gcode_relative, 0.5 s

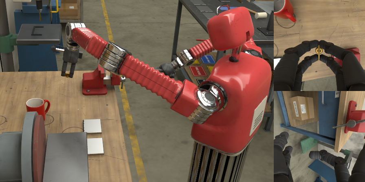R 530 -199 918, 55 56 -62, 43 44 79, 126, tips 18 -74 147, 18 103 129, -18 -14 125, -18 -74 147. L 713 253 1081, 26 2 -97, 62 -77 15, 0, tips 18 5 145, 18 -8 146, -18 -7 146, -18 6 146. Camera -366 1248 1862, 48 -71 -51, -80 -59 6

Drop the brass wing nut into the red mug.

T2 G91 G1 X11.1 Y110.6 Z-6.0 A3.0 B-1.3 C-2.6 S0.0
